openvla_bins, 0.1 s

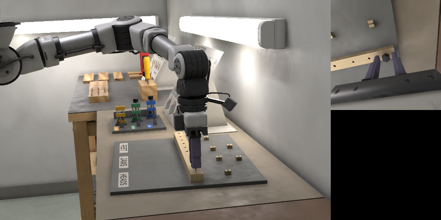R 70 117 1103, 5 98 21, 7 20 -98, 30. Base. Camera 404, -5 -98 -21

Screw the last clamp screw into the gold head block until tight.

128 128 128 128 128 128 0 128 128 128
